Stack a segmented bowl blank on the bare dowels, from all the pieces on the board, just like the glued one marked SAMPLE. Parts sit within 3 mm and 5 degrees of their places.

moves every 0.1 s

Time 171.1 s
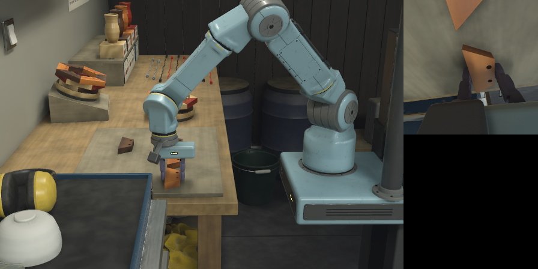C520 R480648567500600500600500501037e540542560

hold
R500501500
hold
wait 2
R500493500
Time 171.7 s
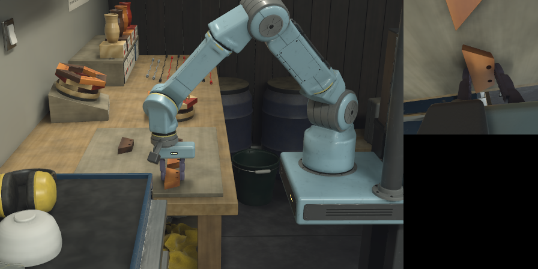C520 R479648567500600500600500501037e540542560

R500483501
R501470506500499500500
R501463514500495500500
R502465530500488500500
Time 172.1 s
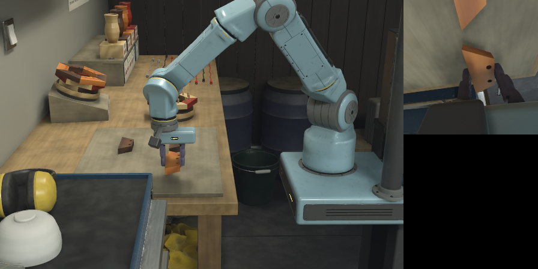C520 R480639569500600500600500503037e545536564

R504472544500480500500
R505480553500474500500
R505486557500469500500
R505491559500467499500
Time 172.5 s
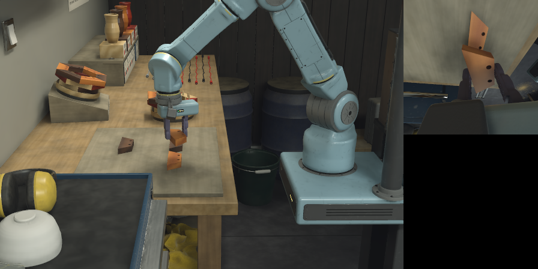C520 R482627592500600499591500541037e546527581

R505493559500467499500
R505495559500467500500
R505496560500466500500
R505498559500467500500
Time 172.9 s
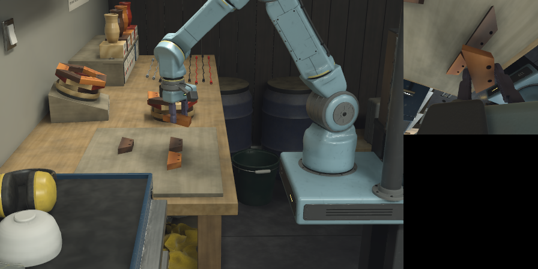C520 R483625615501600499565500576037e545524598

R504499560500467500500
R505499559500467500500
R505500559500466500500
R505500559500467501500
